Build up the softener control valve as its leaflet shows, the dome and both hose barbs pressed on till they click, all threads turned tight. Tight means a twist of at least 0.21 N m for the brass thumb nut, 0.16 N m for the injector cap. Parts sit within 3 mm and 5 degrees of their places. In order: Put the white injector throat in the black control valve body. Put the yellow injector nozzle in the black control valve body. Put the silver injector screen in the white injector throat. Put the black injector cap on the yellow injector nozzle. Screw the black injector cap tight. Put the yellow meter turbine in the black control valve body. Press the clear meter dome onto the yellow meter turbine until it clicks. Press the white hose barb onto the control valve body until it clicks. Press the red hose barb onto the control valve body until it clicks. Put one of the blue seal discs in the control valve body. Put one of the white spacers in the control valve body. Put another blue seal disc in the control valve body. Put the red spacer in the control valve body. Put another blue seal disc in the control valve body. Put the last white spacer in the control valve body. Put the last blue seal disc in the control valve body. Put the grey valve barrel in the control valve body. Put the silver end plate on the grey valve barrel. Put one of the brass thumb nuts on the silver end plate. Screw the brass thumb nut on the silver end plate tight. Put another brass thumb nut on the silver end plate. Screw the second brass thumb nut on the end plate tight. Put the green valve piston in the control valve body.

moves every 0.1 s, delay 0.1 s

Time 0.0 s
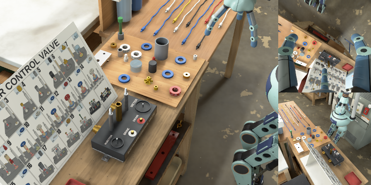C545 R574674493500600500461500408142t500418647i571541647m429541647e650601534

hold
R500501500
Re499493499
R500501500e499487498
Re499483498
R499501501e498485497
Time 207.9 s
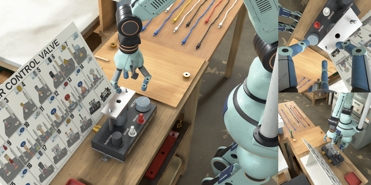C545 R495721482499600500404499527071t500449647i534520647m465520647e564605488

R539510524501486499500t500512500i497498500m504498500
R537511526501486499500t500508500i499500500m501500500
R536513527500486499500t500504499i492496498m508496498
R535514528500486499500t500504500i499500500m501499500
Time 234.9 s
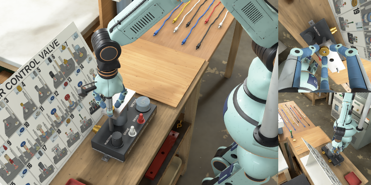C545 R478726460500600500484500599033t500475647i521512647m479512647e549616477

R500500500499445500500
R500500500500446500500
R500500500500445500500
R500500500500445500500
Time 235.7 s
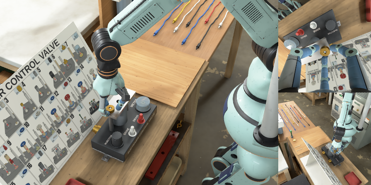C545 R478726460500600500403500477033t500475647i521512647m479512647e549616477

R500500500500445500500
R500500500500446501500
R500500500500446501500
R500500500500445500500
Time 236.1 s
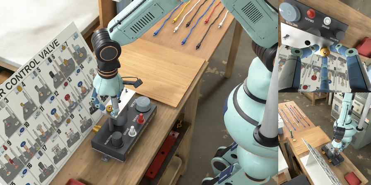C545 R478726460500600500451500413033t500475647i521512647m479512647e549616477

R500500500500445500500
R500500500500446500500
R500500500500445500500
R500500500500445500500
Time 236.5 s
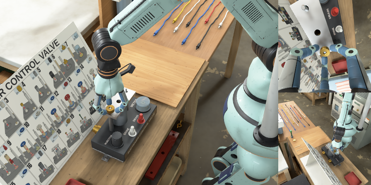C545 R478726460500600500530500404033t500475647i521512647m479512647e549616477

R500500500500445501500
R500500500500445501500
R500500500500445500500
R500500500501449500500
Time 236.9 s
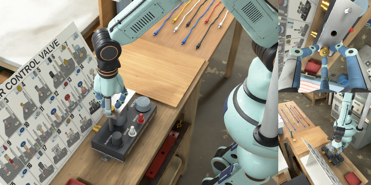C545 R478726460500600500590500457033t500475647i521512647m479512647e549616477

R500500500500468500500
R500500500500489500500
hold
hold
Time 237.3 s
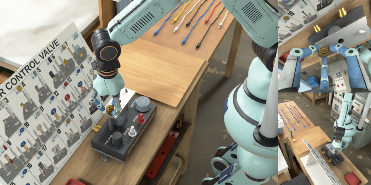C545 R478726460500600500600500505033t500475647i521512647m479512647e549616477

Rt500507500i496498500m505497500
hold
Rt500507499i496498500
Rt500501499i496497500m501499499
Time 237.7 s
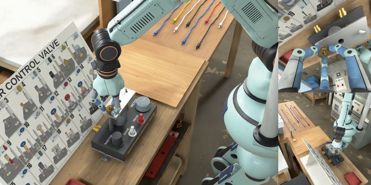C545 R478726460500600500600500504025t500480648i518510647m482510647e549616477

Ri496497500
Ri498499500
Rt500508497i495497497m508496497
Rt500512495i490495494m513493494
R500500500500503500500t500512495i489494494m514492494
R500499500500521500500
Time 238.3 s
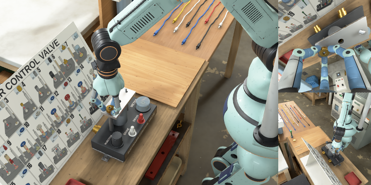C545 R478726460500600500600500504022t500481647i516509646m483510647e549616477

R501499500500541500500t500510496
R500499500500550500500t500511496i488495494m513491494
R500499500500552500500t500512495i486494493m514490492
R500500500500552500500t500513494i484494492m515489491
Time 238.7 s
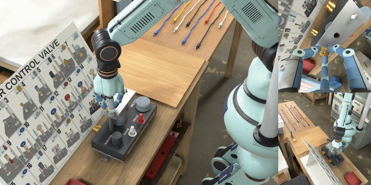C545 R478726460500600500590500455022t500481647i516508646m484511647e549616477

R500500500500552500500t500514493i483493491m516488490
R500499500500553500500t500513494
R500499500500552500500
R500499500500552500500
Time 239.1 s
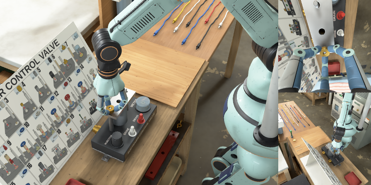C545 R478726460500600500522500402021t500482646i516508646m484511647e549616477

R499499500500552500500
R499499500500552500500
R499499500500552500500i482494491m515487491
R499499501499552500500
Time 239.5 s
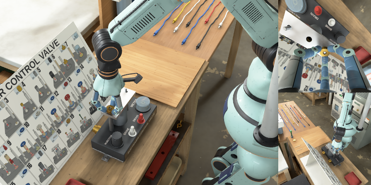C545 R478726459500600500456500410021t500482646i516508646m484511646e549616477

R499499501499552500500
R499499501500553500500
R499500501500552499500
R499500501500552500500
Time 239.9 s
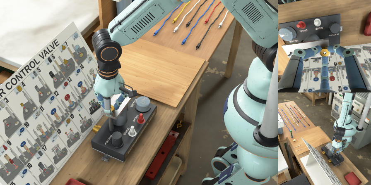C545 R478726459500600500405500467021t500482647i516508646m484510646e549616477

R500499502500552500500
R500499502500552500500
R500500502500552500500
R500500502500552500500
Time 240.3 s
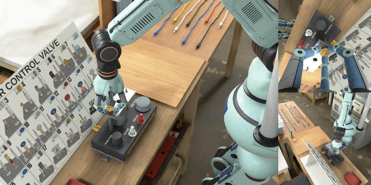C545 R478726459500600500415500552021t500482647i516508646m484510646e549616477

R500499502500552500500
R501499502500552500500
R501500501500553500500i482495491m514487491
R501500501500553500500
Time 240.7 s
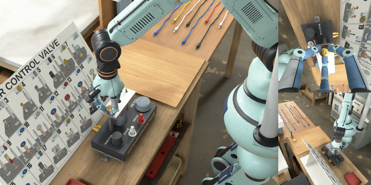C545 R478726459500600500466500594021t500482647i516508646m484510646e549616477

R501499501500552500500
R501499501500552499500
R501500501500552499500
R501500501500552500500
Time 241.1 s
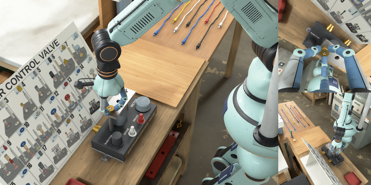C545 R478727459500600500543500590021t500482647i515509646m483509647e549616477

R502499500500548500500
R501499500500530500500
R501499500500511500500
hold
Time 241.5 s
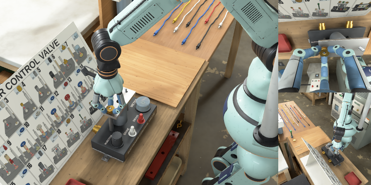C545 R478727460500600500589500546021t500482647i515509646m483509647e549616477

Rt500512494i485495492m515489492
Rt500510496i488496494m512491494
R501499499500496500500t500503498i496499498m504497498
R501499499500493500500t500499500i501501500m499500500
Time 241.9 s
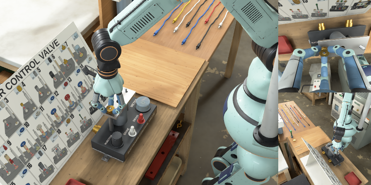C545 R478727460500600500589501546022t500481647i515509646m482509647e549616477

R501500500500492500500t500497500i503502500m497502500
R501500500500488500500t500496500i504502500m496502500
R500500500500472500500
R500500500500455500500m498501500
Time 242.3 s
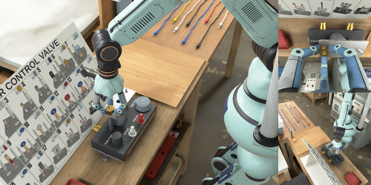C545 R478727460500600500580501560029t500477647i518511646m479511647e549616477

R500500500500446500500m500501500
R500500500500445500500i501501500
R500500500500446500500
R500500500500446500500
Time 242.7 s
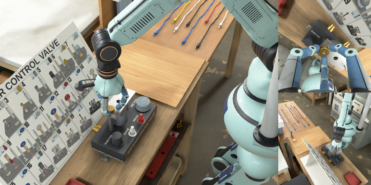C545 R478726460500600500514500599032t500476647i520512646m478512647e549616477

R500500500500445501500i501500501
R500500500500445501500
R500499500500445500500i501500500
R500500500500446500500
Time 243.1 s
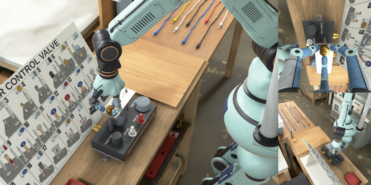C545 R478726460499600500437500577033t500476647i521512647m478512647e549616477

R500500500500446500500
R500500500500445500500
R500500500500445500500
R500500500500445500500
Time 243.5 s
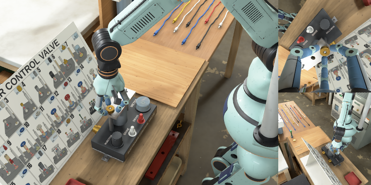C545 R478726460500600500400500496033t500476647i521512646m479512647e549616477

R500500500500446500500
R499500500500445500500
R499500500500445500500
R500500500500445501500
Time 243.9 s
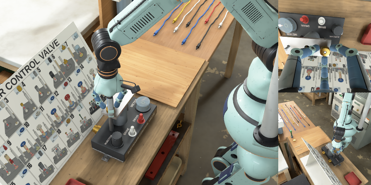C545 R478726460500600500427500432033t500476647i521512646m479512647e549616477

R501500500500445501500
R500500500500445500500
R500500500501446500500
R500500500500446500500
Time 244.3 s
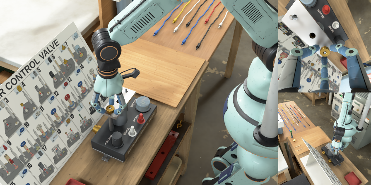C545 R478726460500600500511500401033t500476647i521512646m478512647e549616477

R500500500500446500500
R500500500500445501500
R500500500500445501500
R500500500500445500500
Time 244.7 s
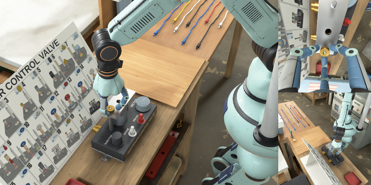C545 R478726460500600500580500440033t500476647i521512646m479512647e549616477

R500500500500445500500
R500500500500449500500
R500500500500468500500
R500500500500488500500
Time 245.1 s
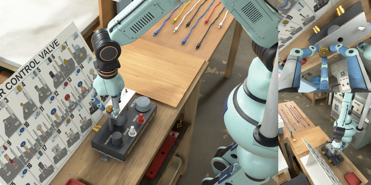C545 R478726460500600500600500501033t500476647i521512646m479512647e549616477

hold
hold
Rt500506500i496498500m505497500
hold
Rt500506500i496498500m505497500
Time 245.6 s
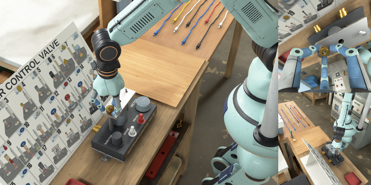C545 R478726460500600500600500506031t500477647i521512646m479512647e549616477

Rt500501499i496497500m501500499
Ri496497500
Rt500500499i498499500
Rt500509497i493496496m511494496
Rt500515494i487493492m517490492
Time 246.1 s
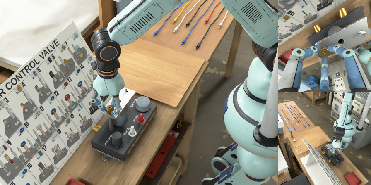C545 R478726460500600500600500506024t500480647i516509647m482510647e549616477

R500500500500504500500t500514495
R500500500500522500500t500514494i486492492m516489491
R500500500500540500500
R500500500500550500500t500514493i485491491m517488490
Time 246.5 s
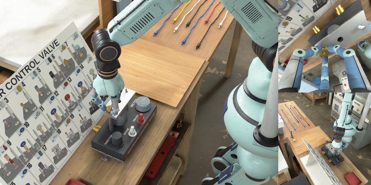C545 R478727460500600500599500483021t500482647i515509646m484511646e549616477

R500500500500551500500t500516492i483489489m519486489
R500499500500552500500t500518491i481488488m521485487
R500499500500551500500i480488487m521484486
R500500500500552499500
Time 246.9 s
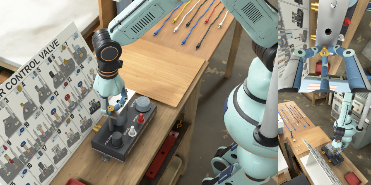C545 R478727459499600500559500420021t500482646i515509646m484511646e549616477

R500499500500552499500t500518491m521484487
R499499501500552500500
R499500501500552500500
R500499501500551500500
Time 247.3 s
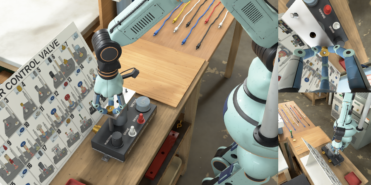C545 R478727459500600500486500401021t500482646i515509646m484511646e549616477

R500499501500552500500
R500500501500552500500
R500500501500552499500i480487487m520483487
R500499501499551499500
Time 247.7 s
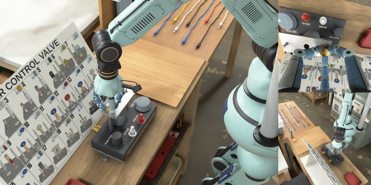C545 R478727459500600500415500448021t500482646i515509646m484511646e549616477

R500500501500551500500
R500500501500552500500
R500499501500552500500
R500500501500552500500
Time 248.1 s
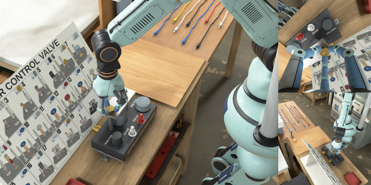C545 R478727459500600500401500512021t500482647i516509646m484510646e549616477

R501500501500552500500i479488487m519483487
R501500501500552500500
R501500501500550500500
R501499501500542500500
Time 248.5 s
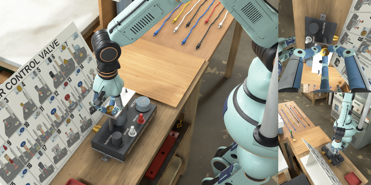C545 R478727459500600500437500578021t500482647i516508646m485511646e549616477

R500499501500534500500i478490487m517481487
R500500500500529500500
R500500500500528500500i475493486m515480487
R499500500500528501500i474494486m515483488
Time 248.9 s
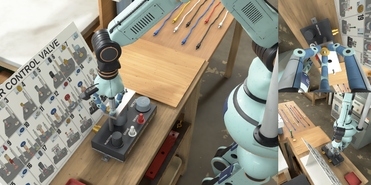C545 R479727459500600500482500598021t500482647i519505646m486507646e549616477

R498500501500529501500i473495486m515486490
R498499501500529500500
R498500501500528500500i472496485m515485489
R500500501500528500500i473498487m516482488
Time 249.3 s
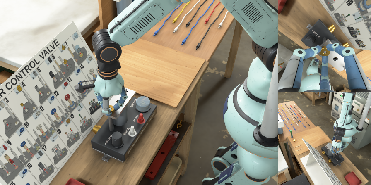C545 R478727459500600500529500596020t500483646i517502645m485511646e549616477

R501499501500528500500t501518491i474501488m516479487
R500500501500529500500t501518491i473503488m515477487
R501500502500529500500t501518491i472506488m513475487
R501499502500528500500t501518491i472507487m513473486
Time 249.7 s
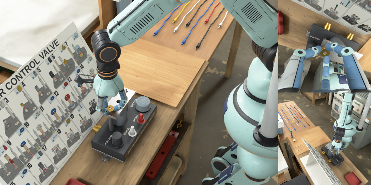C545 R478727459500600500561500579020t500483646i518499645m487514646e549617477

R501499501500527500500t501518491i472509488m512472486
R501500501500518500500
hold
Rt501518491i474510489
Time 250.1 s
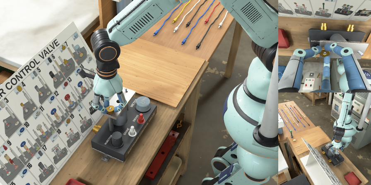C545 R477727460500600499582500558020t500483646i515498644m486516646e548617477

Rt501518491i476511490m514470485
R503499499t501514493i482506493m513477489
Rt500505498i495501498m505493498
R503498499t500499500i501501500m499500500
R503497499t500497500i502502500m497501500
R502495499t500496499i503504500m494502500
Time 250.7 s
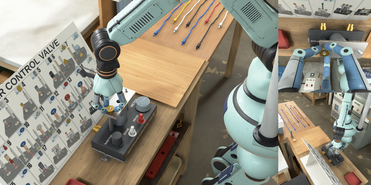C545 R478726460500600499582500557024t500480647i518498644m486517647e549616478

R502491499t500485499i513515501m484505500
R501488501500499500500t500484499i515517501m487502500
R502487509500494500500t500489500i510515502m490499500
R504487518500488500500t500498500i503508501
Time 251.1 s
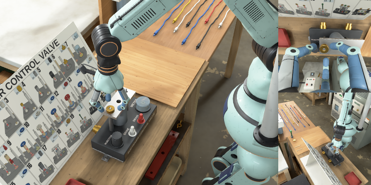C545 R478722460500600500581500558049t500466646i529511645m473520647e550615478

R506490524500484500500i499503501
R506495527501483500500
R505498528501482500500
R505500527500482500500
